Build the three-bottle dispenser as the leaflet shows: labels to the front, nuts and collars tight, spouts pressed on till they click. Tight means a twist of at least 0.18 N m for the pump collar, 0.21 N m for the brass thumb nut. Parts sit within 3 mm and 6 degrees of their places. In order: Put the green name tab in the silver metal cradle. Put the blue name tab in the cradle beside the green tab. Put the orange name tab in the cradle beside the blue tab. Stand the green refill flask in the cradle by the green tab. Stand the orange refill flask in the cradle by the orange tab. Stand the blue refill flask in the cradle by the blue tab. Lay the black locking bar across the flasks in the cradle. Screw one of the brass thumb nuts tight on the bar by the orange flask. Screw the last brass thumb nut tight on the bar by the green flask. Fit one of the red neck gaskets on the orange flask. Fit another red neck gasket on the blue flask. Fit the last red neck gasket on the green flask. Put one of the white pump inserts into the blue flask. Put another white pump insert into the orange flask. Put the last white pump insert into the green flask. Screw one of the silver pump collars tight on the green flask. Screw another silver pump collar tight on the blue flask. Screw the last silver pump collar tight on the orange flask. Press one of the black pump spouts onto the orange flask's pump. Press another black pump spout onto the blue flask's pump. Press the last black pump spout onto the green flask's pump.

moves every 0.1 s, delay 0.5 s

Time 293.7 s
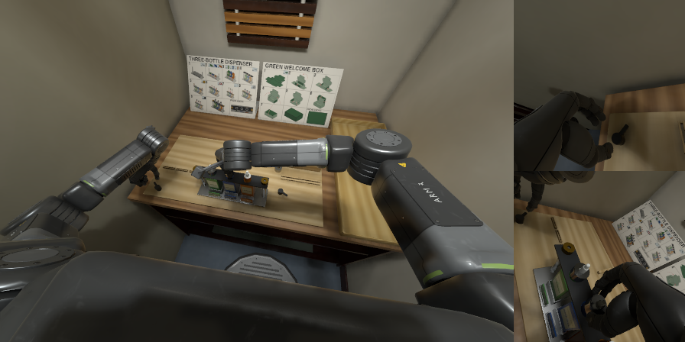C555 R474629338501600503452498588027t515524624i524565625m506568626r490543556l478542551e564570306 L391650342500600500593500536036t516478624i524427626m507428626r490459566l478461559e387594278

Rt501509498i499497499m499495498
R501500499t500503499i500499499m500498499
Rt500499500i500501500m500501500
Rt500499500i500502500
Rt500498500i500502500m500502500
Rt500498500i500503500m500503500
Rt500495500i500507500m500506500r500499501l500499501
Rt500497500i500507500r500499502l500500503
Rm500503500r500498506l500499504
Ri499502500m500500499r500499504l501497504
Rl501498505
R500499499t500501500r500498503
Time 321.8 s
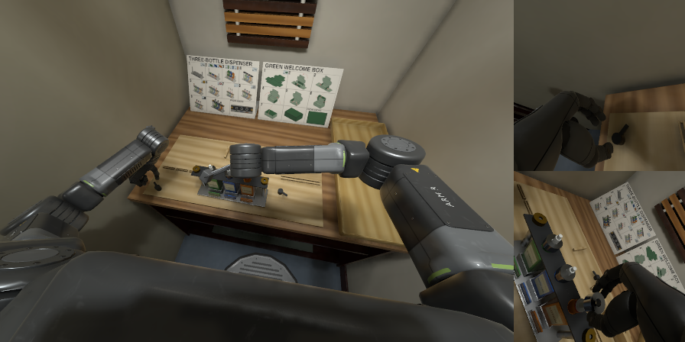C555 R492622335519598510468496595028t515525624i524568625m506568626r490543556l478542551e571573304 L391650342500600500593500536036t516478624i524427626m507428626r490459566l478461559e387594278

R501501499
hold
hold
hold
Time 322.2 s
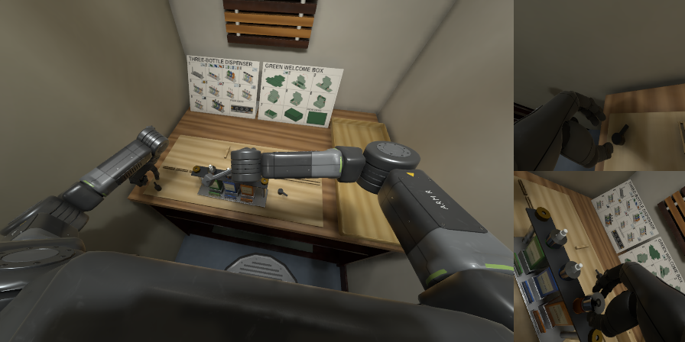C555 R492626335519598510468497595028t515525624i524568625m506568626r490543556l478542551e571576303 L391650342500600500593500536036t516478624i524427626m507428626r490459566l478461559e387594278

R501499499
hold
R501500500m500493497
R501501500
R501501499
hold
R501501499
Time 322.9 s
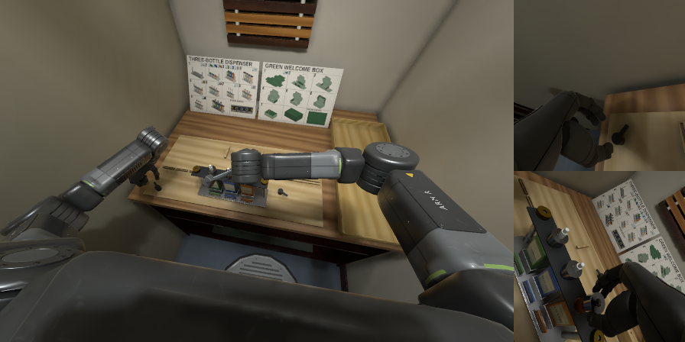C555 R492627335519598510468497595028t515525624i524568625m506568626r490543556l478542551e571577303 L391650342500600500593500536036t516478624i524427626m507428626r490459566l478461559e387594278

R501501499
R501502499
R500502499
R500502499
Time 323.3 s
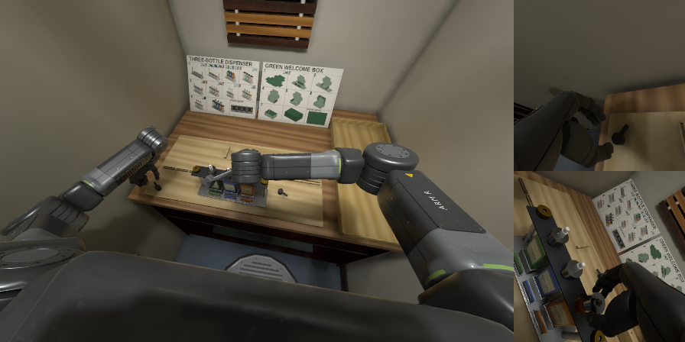C555 R492627335519598510468497595028t515525624i524568625m506568625r490543556l478542551e571577303 L391650342500600500593500536036t516478624i524427626m507428626r490459566l478461559e387594278

R501501498
R501501498
R501502499
hold
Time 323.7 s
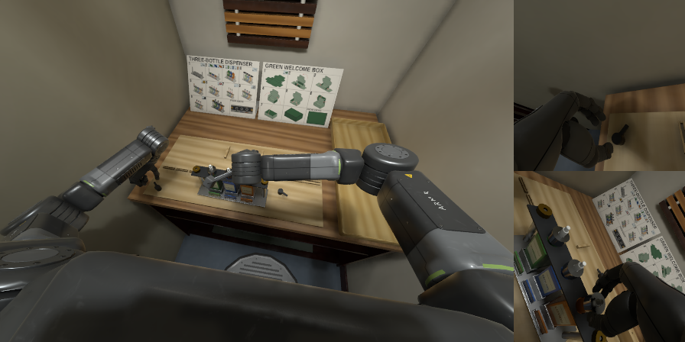C555 R492629335519598510468497595028t515525624i524568625m506568625r490543556l478542551e571577303 L391650342500600500593500536036t516478624i524427626m507428626r490459566l478461559e387594278

R501500499
hold
hold
hold
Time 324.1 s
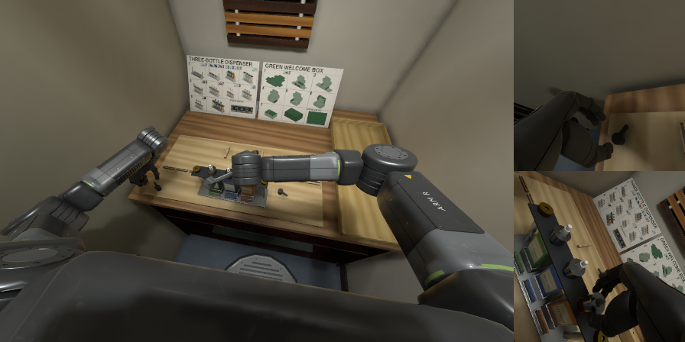C555 R492630335519598510468497595028t515525624i524568625m506568625r490543556l478542551e571578302 L391650342500600500593500536036t516478624i524427626m507428626r490459566l478461559e387594278

R501500499t500508498i499497499m500495498
R501501499t500503500i500499500m500498500
Rt500499500i500501500m500501500
R502501499499500502500t500499500i500501500m500501500
R509501502495500510500t500498500i500502500m500502500
R517500506490500518500t500498500i500503500m500502500
R516499511492500515500t500496500i500504500m500504500
R506498512t500496500
R483498503500500502500r500500503l500500503
R467499491t500499500r500499504l501498505
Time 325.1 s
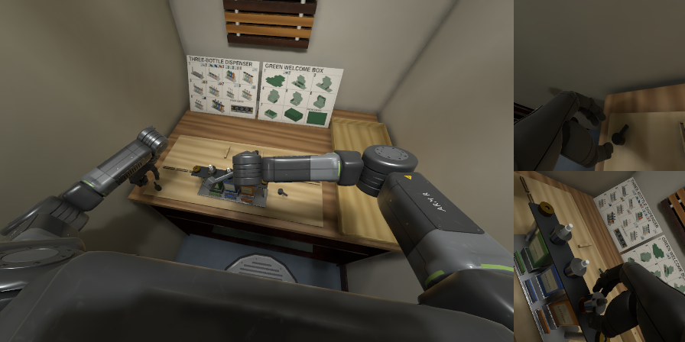C555 R493630335514599507468498595032t515523624i524570625m506570625r490543556l478542551e574579301 L391650342500600500593500536036t516478624i524427626m507428626r490459566l478461559e387594278

R476499478l500499503
R498499475t504505500r500499502l500500502
R525499488r500500502l500500502e523503492
R537499505r500500502e532499491
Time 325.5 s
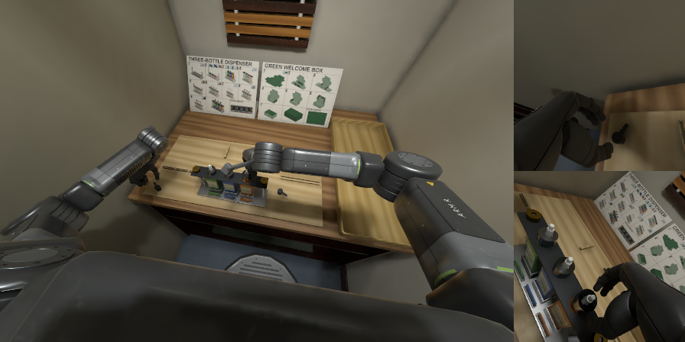C555 R493630339500600500468500595040t514519624i524574625m506574625r490543557l478542552e579580299 L390650342500600500593500536036t516478624i524427626m507428626r490459566l478461559e386594278

R528500519r500500502e519496496
R506500522m500496499r500500502l500500501
R478498511r500500502
R464499494l500500501
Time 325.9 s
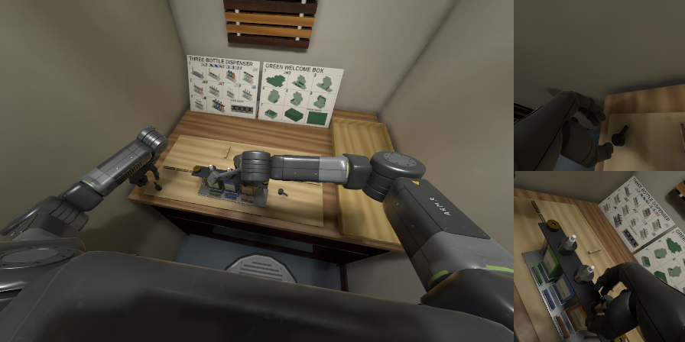C555 R491630331500600500468499595042t515519625i524574625m507579626r490542561l478541556e579581299 L391650342500600500593500536036t516478624i524427626m507428626r490459566l478461559e388594278

R475499479r500499501
R498499475m500501500r500499501
R525500487l501499501
R538499504r500499501
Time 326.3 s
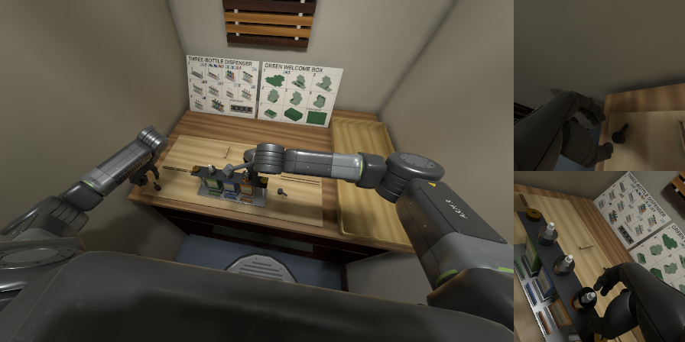C555 R493630338500600500469500595040t515519625i524574625m506574625r490542563l478541557e579580299 L390649342500600500593500536036t516478624i524427626m507428626r490459566l478461559e386594278

R527500519m499495500
R505500523l501499501
R478499511m500499500r500500501e475503507
R464499494
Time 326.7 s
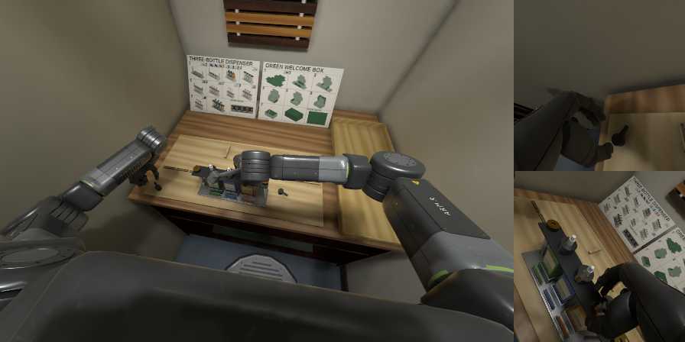C555 R491630331500600501468499595042t515519625i524574625m507579626r490541565l478540558e579581299 L391650342500600500593500536036t516478624i524427626m507428626r490459566l478461559e388594278

R476499478
R498498475
R525499488
R537499505
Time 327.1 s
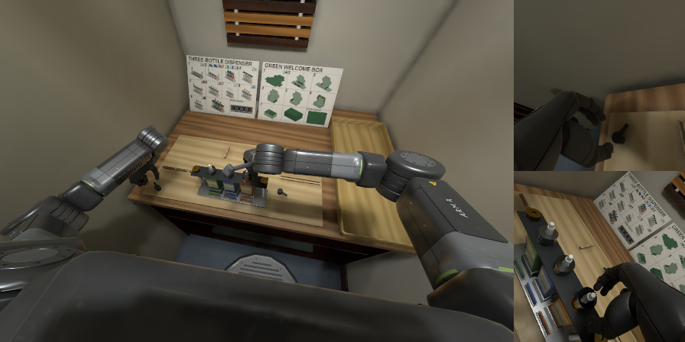C555 R493631338500600500469500595040t514519625i524574625m506574626r490540566l479539559e579579299 L390649342500600500593500536036t516478624i524427626m507428626r490459566l478461559e386594278

R527500519
R505501522m500496499
R478499510m500499500
R464499494
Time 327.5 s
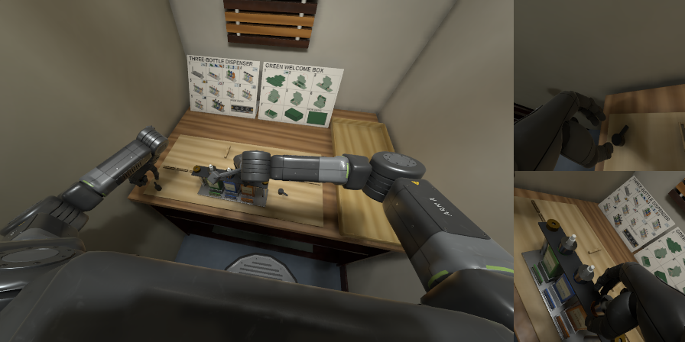C555 R491630331500600501468499595042t515519625i524574625m507579626r490540566l479539560e579581299 L391650342500600500593500536036t516478624i524427626m507428626r490459566l478461559e388594278

R476499479e480508502
R498499475
R525499487
R537499505
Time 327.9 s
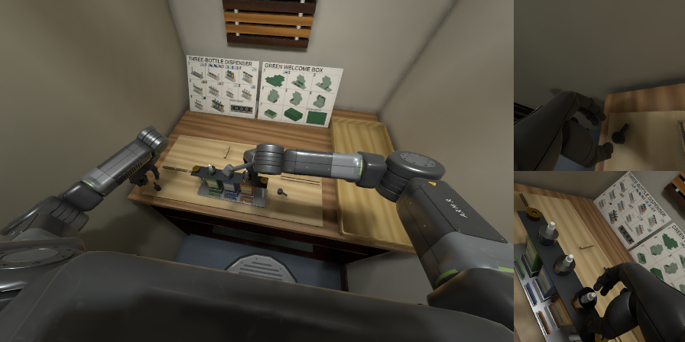C555 R493631338500600500469500595040t515519625i524574625m506574625r490540566l479539560e579579299 L390649342500600500593500536036t516478624i524427626m507428626r490459566l478461559e386594278

R528500520
R506500523m499495499
R478499510m500499500
R464499493
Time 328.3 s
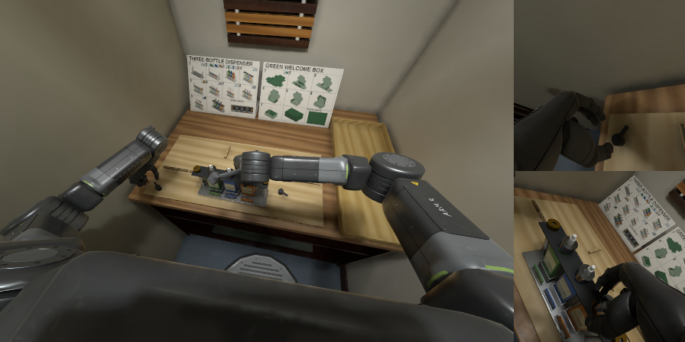C555 R491631331500600500468499595042t515519625i524574625m507579626r490540566l479539560e579581299 L391650342500600500593500536036t516478624i524427626m507428626r490459566l478461559e388594278

R476499479
R498498475
R525500488e523503492
R537500504e532499490
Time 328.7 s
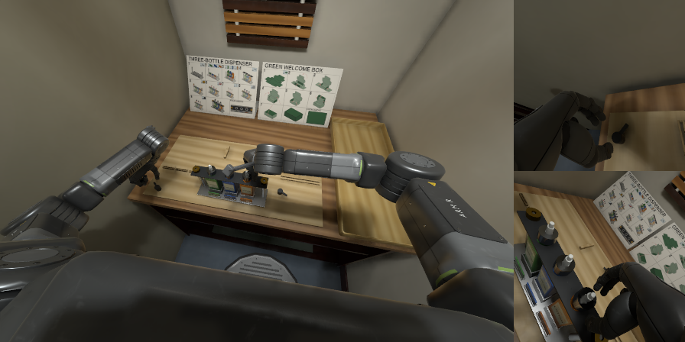C555 R493631338500600500469500595040t515519625i524574625m506574625r490540566l479539560e579579299 L390650342500600500593500536036t516478624i524427626m507428626r490459566l478461559e386594278

R527501519e519496496
R505500523m499496499e497496503
R478499511m500499500
R464498494 L498499499
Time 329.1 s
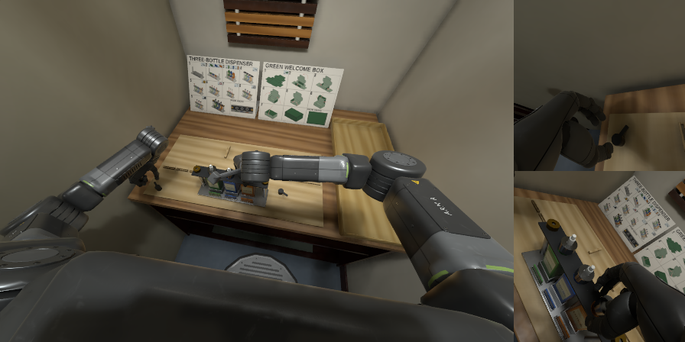C555 R491631331500600501468499595042t515519625i524574625m507579626r490540566l479539560e579581299 L391650342500600500593500536036t516478624i524427626m507428626r490459566l478461559e388594278

R476499478
R498498475
R525499487
R537500505
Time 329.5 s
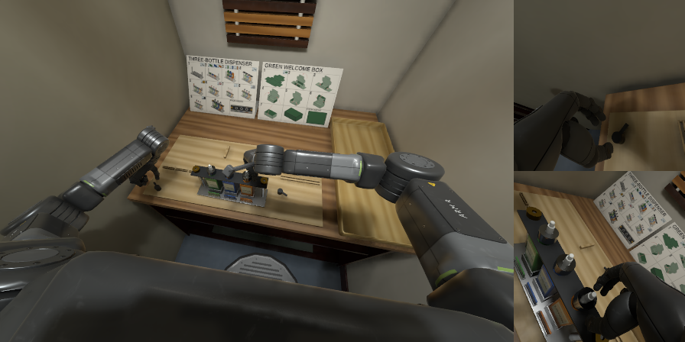C555 R493631338500600500469500595040t514519625i524574625m506574625r490540566l479539560e579580299 L390650342500600500593500536036t516478624i524427626m507428626r490459566l478461559e386594278

R528501519
R505501522m499496499
R478499511m500500499
R465498495e467507507
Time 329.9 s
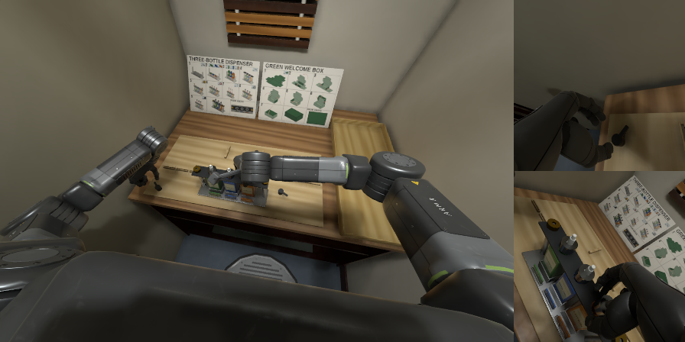C555 R491631331500600501468499595042t515519625i524574625m507579627r490540566l479539560e579581299 L391650342500600500593500536036t516478624i524427626m507428626r490459566l478461559e388594278

R483498488e486506502
R507498490e508503497
R517499495
hold
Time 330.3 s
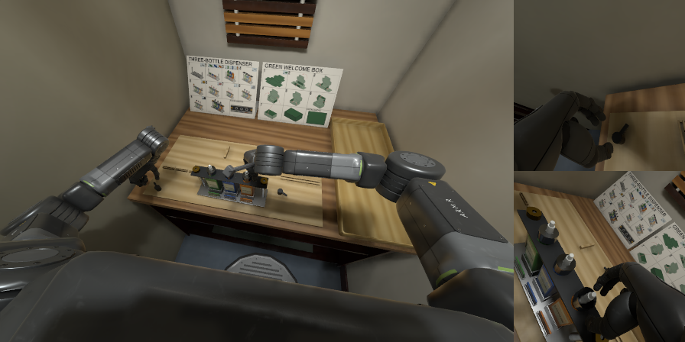C555 R493632338500600500468500595040t515519625i524574625m506574625r490540566l479539560e579579300 L390650342500600500593500536036t516478624i524427626m507428626r490459566l478461559e386594278

R502499499
hold
hold
hold
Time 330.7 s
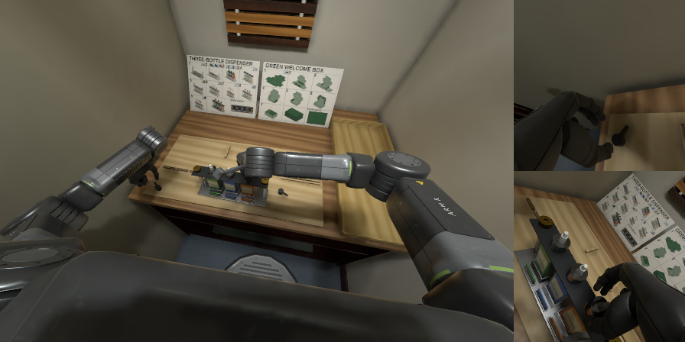C555 R492631335500600500469500595040t515519625i524574625m507575625r490540566l479539560e579580299 L391650342500600500593500536036t516478624i524427626m507428626r490459566l478461559e387594278

R508499501
R514500504
R512500509
R503499511
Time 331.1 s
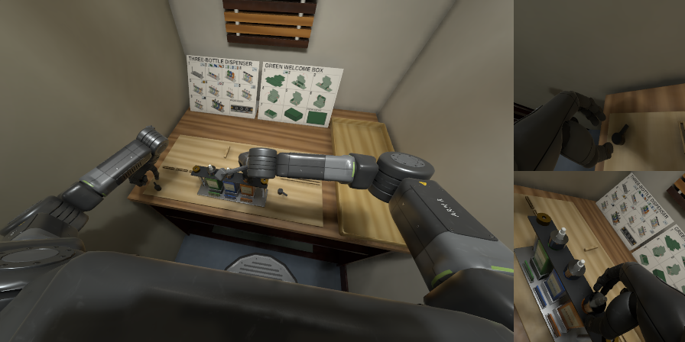C555 R492631335500600500469500595040t515520625i524574625m507575625r490540566l479539560e579581299 L391650342500600500593500536036t516478624i524427626m507428626r490459566l478461559e387594278

R484499503
R469499490
R476499478t501501500
R497499475t504505499
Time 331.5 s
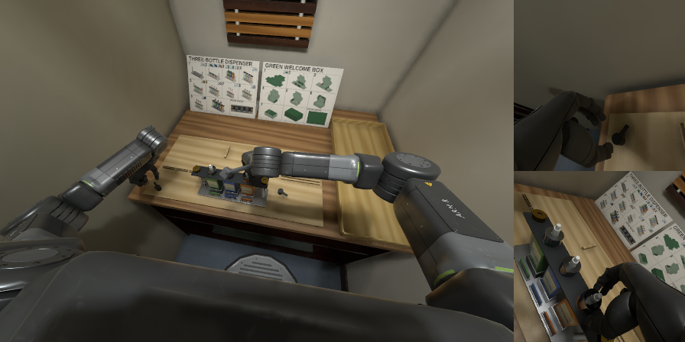C555 R495632337500600500468500595040t515520625i524574625m507575625r490540566l479539560e582580299 L391649342500600500593500536036t516478624i524427626m507428626r490459566l478461559e387594278

R524500487
R537499504t501500500
R527500519t500499500
R505501522m499496500
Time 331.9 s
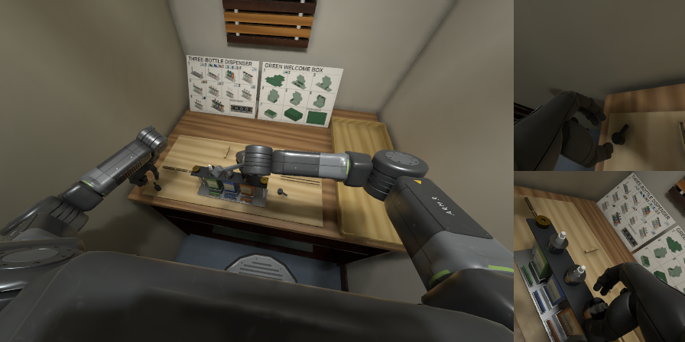C555 R487631335500600500468500595042t514518625i524574625m507575625r490540566l479539560e575580300 L391650341500600500593500536036t516478624i524427626m507428626r490459566l478461559e387594278

R478499511e475503507
R464498494
R476499479
R498499475t503505500m500501500
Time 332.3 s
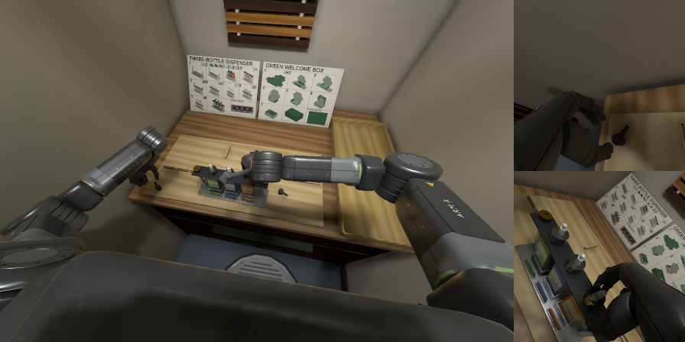C555 R497632335500600500468500595041t515519624i524576625m507575625r490540566l479539560e584579298 L391649341500600500593500536036t516478624i524427626m507428626r490459566l478461559e387594278

R525499487
R537499505
R527500519m500495499
R505500523m500496499
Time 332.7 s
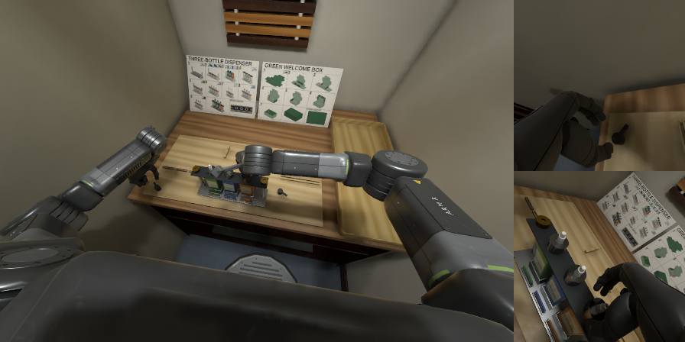C555 R487632335500600500468500595042t514517624i524574625m506574625r490540566l479539560e575581300 L391650341500600500593500536036t516478624i524427626m507428626r490459566l478461559e387594278

R478499511
R465499494
R476499478t501500500
R498498475t505505500e501507496
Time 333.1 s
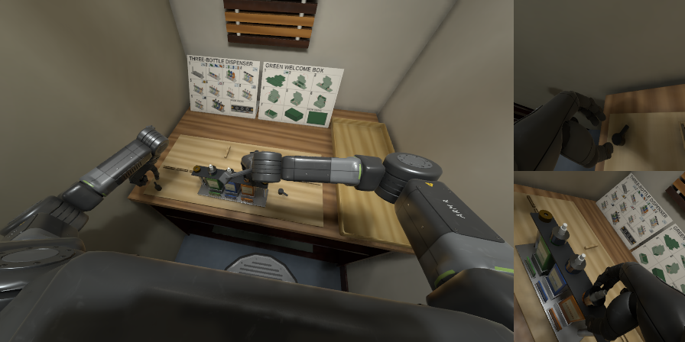C555 R497632335500600500469500595041t515520624i524576625m506575625r490540566l479539560e584580298 L391649341500600500593500536036t516478624i524427626m507428626r490459566l478461559e387594278

R524499487t501502500e523504492
R537499505
R528500519
R505500523
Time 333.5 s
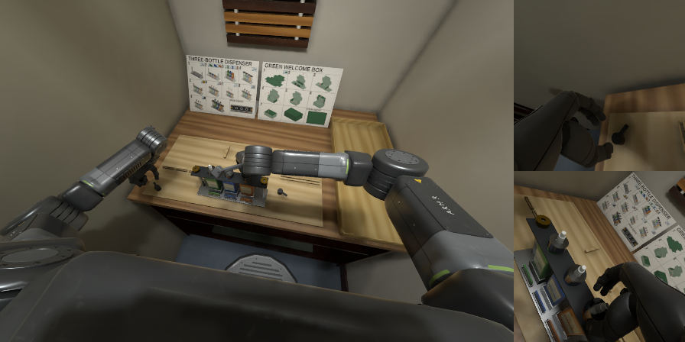C555 R487632335500600500468500595042t514518624i524574625m506574625r490540566l479539560e575580301 L391650341500600500593500536036t516478624i524427626m507428626r490459566l478461559e387594278

R478499511
R465498493
R475498478
R496498474t506504500
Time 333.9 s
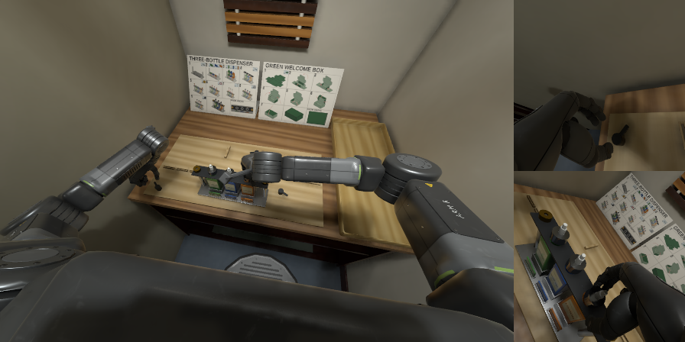C555 R497632335500600500469500595041t515520624i524576625m506575625r490540566l479539560e584580298 L391650341500600500593500536036t516478624i524427626m507428626r490459566l478461559e387594278

R524500488
R537499503500499500500
R521500510500493500500
R497501508500487500500t499500500m499494499e501497501
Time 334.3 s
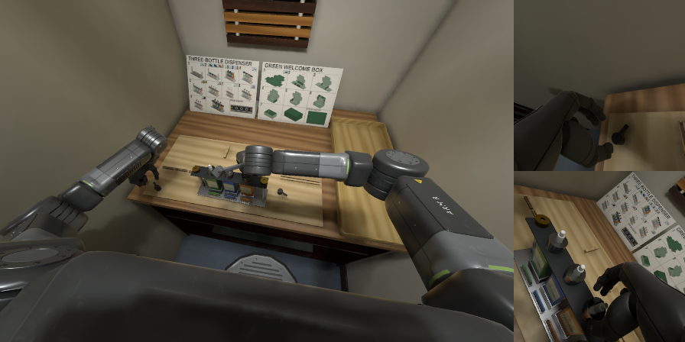C555 R487632334500600500468500595041t513518624i524574625m506574625r490540566l479539560e575580300 L390650341500600500593500536036t516478624i524427626m507428626r490459566l478461559e387594278

R488500503500483500500i498494500m500499500e496497502
R493500501500483500500i499497500
R499499500500489500500i500499500
Ri501501500
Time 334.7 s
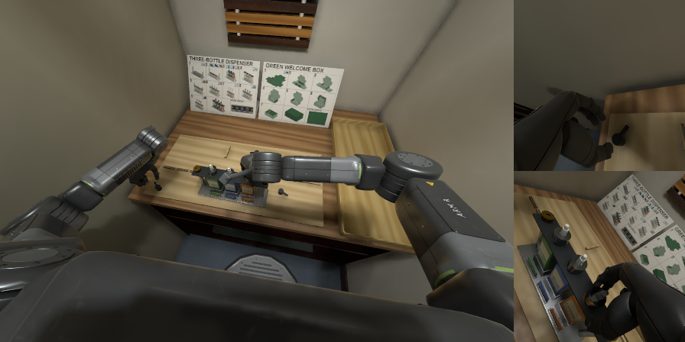C555 R496632333500600501465499593043t516519624i525579626m506575625r490540566l479539560e584579298 L391650341500600500593500536036t516478624i524427626m507428626r490459566l478461559e387594278

hold
R502499499i500501500
hold
hold
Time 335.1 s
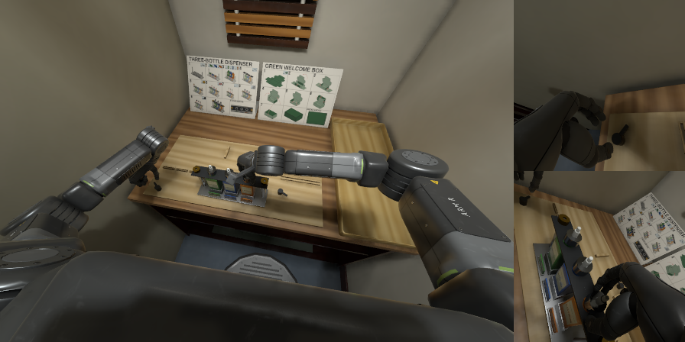C555 R492633335500600500446500584039t515519624i523573625m506574625r490540566l479539560e584578299 L391650342500600500593500536036t516478624i524427626m507428626r490459566l478461559e387594278

hold
Rt500505500i500495500m500495500
hold
R501499499500499500500i500495500m500495500
Rt500504500i500495500m500495500
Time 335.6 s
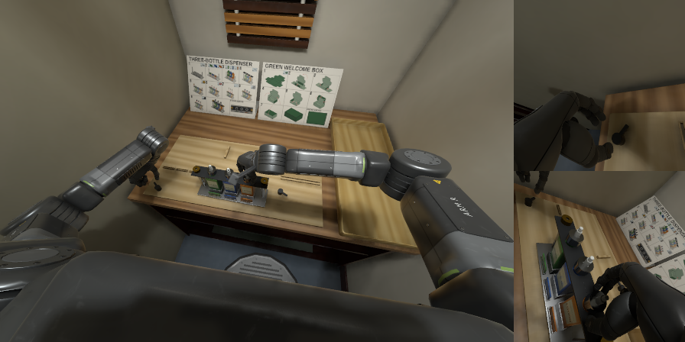C555 R492633335500600500445500584040t515519624i524574625m506574625r490540566l479539560e584577299 L391650342500600500593500536036t516478624i524427626m507428626r490459566l478461559e387594278

R501499499500500500500t500501500i500499500m500501500
Rt501508498i500496499m500496498r500500499l500500499
Rt502518496i499492498m500492497r500500497l500500498
Rt502524492i498488496m499488495l501500497
R501499499500504500500t502523493m499489496r500500497
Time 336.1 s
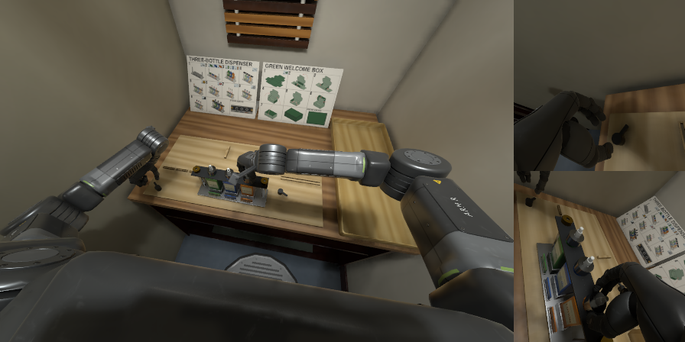C555 R492633335500600500444500583030t515524624i524569626m506569626r490540566l479539560e584577299 L391650342500600500593500536036t516478624i524427626m507428626r490459566l478461559e387594278

R501499499500512500500t502524493i498486497m499487496r500500497l501501497
R500499498500518500500t502523493i498486497r500500497
R500499498500520500500r500500497l500500498
R501499499500520500500t505523492i498487496r500500497l500500498
R502499499500520500500
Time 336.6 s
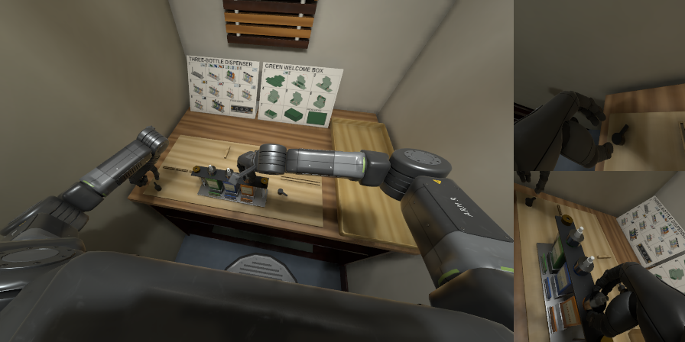C555 R493633335500600500445500584027t515526624i524568625m506568625r490540564l479539557e584578299 L391650342500600500593500536036t516478624i524427626m507428626r490459566l478461559e387594278

R502499499501517500500t509523493m500487495r500501498l500501498
R502499499501512499500
R502499499500508499500
R501499499500497500500t511523493r499501498l500501499
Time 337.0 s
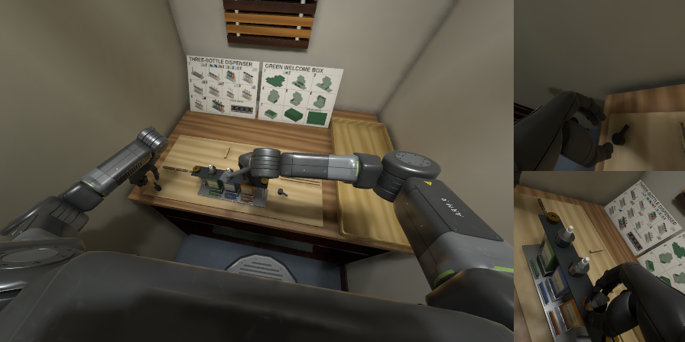C555 R492633335500600500467500594026t511527624i524567625m505568625r490540560l479539554e579581299 L391650342500600500593500536036t516478624i524427626m507428626r490459566l478461559e387594278

R501499499500494501500
Rt512524492r500501499l500501499
hold
Rr500502499
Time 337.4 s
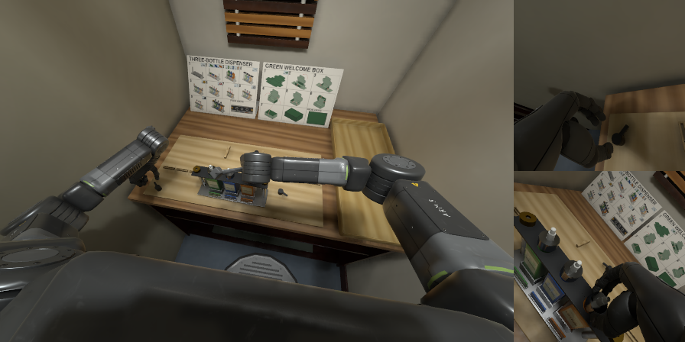C555 R492633335500600501487499599026t510527623i524567625m506568625r490541558l479540552e575582299 L391650341500600500593500536036t516478624i524427626m507428626r490459566l478461559e387594278

R501499499500502499500
R501498499500505499500
R501498499500507499500t512524492i497487496
R501498499500507500500
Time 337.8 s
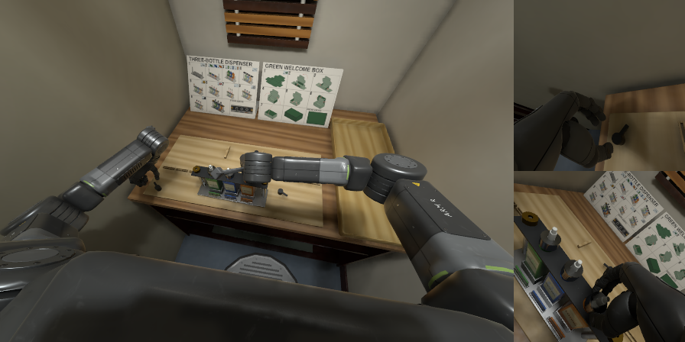C555 R492633335499600500482499598026t511527624i524567625m506568625r490542556l478542551e577582299 L391650342500600500593500536036t516478624i524427626m507428626r490459566l478461559e387594278

R501498499500505500500
hold
hold
R502498498500498500500t510518495i498490497m500490497 L501505498
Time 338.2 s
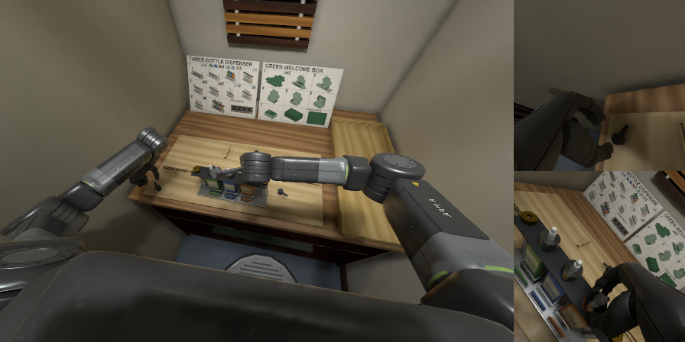C555 R492633335500600500485500599026t511527624i524567625m506568625r490543556l478542551e575582300 L391650342500600500593500536036t516478624i524427626m507428626r490459566l478461559e387594278

R502498498500495500500t504506499i499497499m500497499 L500511498
R502498499500493500500t500499500i500501500m500501500 L501515498
R502496499500493500500t499499500i500501500 L501514498
R502489499500495500500t500498500i500501500m500501500 L501509499
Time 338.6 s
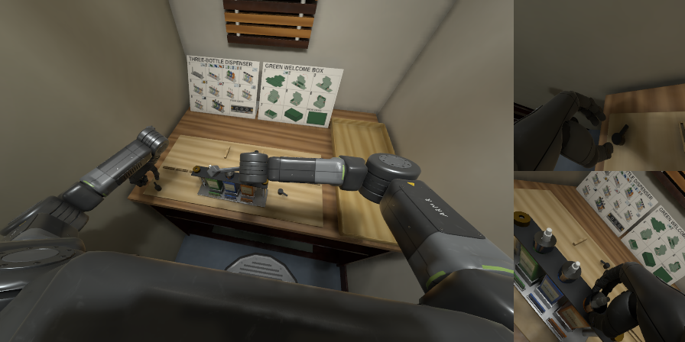C555 R492633335500600500490500599026t511527624i524567625m506568625r490543556l478542551e574582300 L391650341500600500593500536036t516478624i524427626m507428626r490459566l478461559e387594278

R503480499t500498500i500502500m500502500
R512471502500501500500t500494500i499505500m500505500r500499501l500499501
R524466505500503500500t502495500i499504500m500504500r500499502e518484500 L501498499
R537466510500505500500t503497500r500498506l501498505e529484496
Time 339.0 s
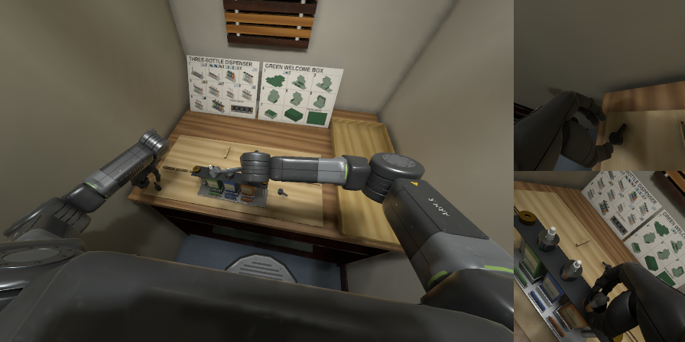C555 R493633334500600500482500598029t512525624i525569625m506569625r490543556l478542551e577581300 L391655341500600500593500536036t516478624i524427626m507428626r490459566l478461559e388596278

R548467513500506500500r500499504l501499504
R553470514500506500500r500497504
R554470514500506500500r500499505l501499503
R551473513500505500500
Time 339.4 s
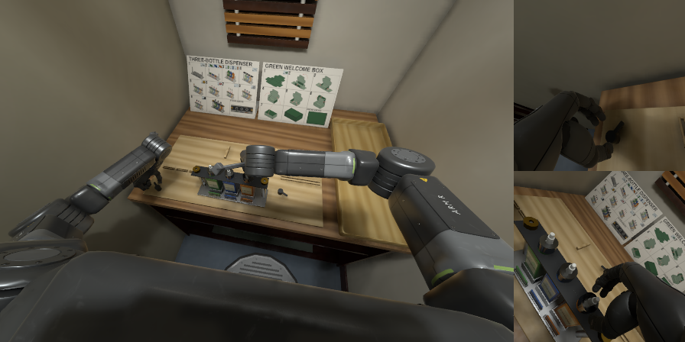C555 R496624335500600500480500598037t511521624i525573625m506573625r490543556l478541551e581575300 L391657341500600500593500536036t516478624i524427626m507428626r490459566l478461559e389596278

R545478512500505500500r500501503l500499502
R534487509500504500500l500500502
R523496505499503500500
R512499503
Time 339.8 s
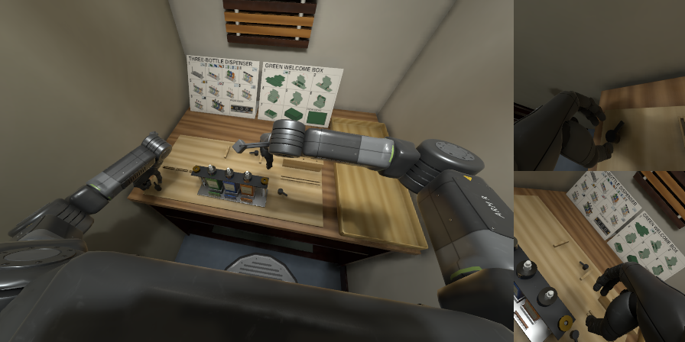C555 R515611341500600500488500599040t514519624i524574625m506574625r490540562l479540556e597567296 L391656341500600500593500536036t516478624i524427626m507428626r490459566l478461559e388596278

hold
R501500499
hold
hold
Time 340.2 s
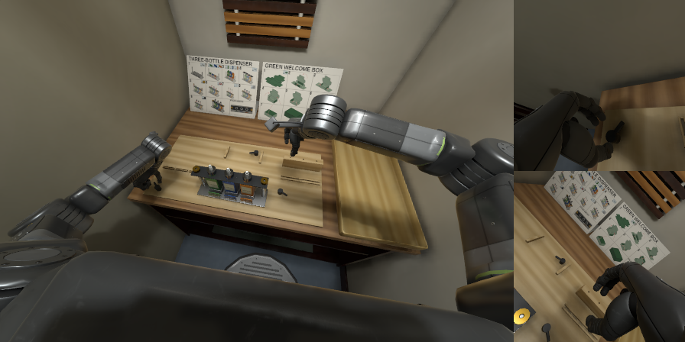C555 R531604346500600500494500600040t514519624i524574625m506574625r490540566l479539559e606563290 L390656341500600500593500536036t516478624i524427626m507428626r490459566l478461559e388596278

hold
L502505498
L502512498
L502515498
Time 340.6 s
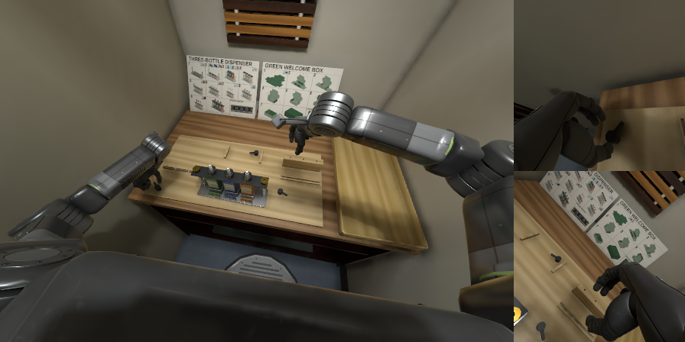C555 R533604346500600499495501600040t514519624i524574625m506574625r490540566l479539559e607563290 L390656341500600500593500536036t516478624i524427626m507428626r490459566l478461559e388596278

L501513499
L502510499501501500500
L501507499t499497500i500504500m500504500
L501503499t499495500i500506500m500506500
L501501499i500506500m500506500
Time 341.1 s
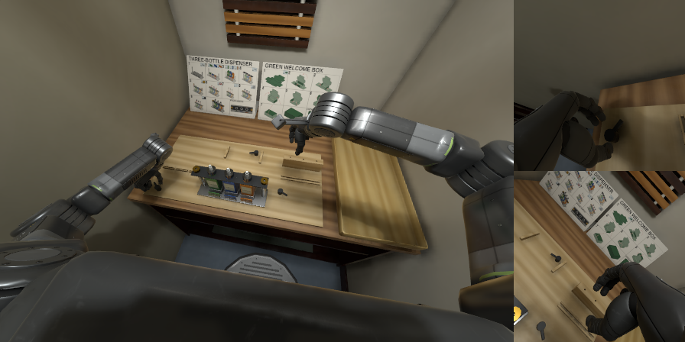C555 R533604346500600499495501600040t514519624i524574625m506574625r490540566l479539559e607563290 L391660341500600500593500536036t516478624i524427626m507428626r490459566l478461559e389598278

Lt500496500i500506500m500506500
Lt500496500i500506500m500506500
Lt500496500i500506500m500506500
Lt500496500i500506500m500506500
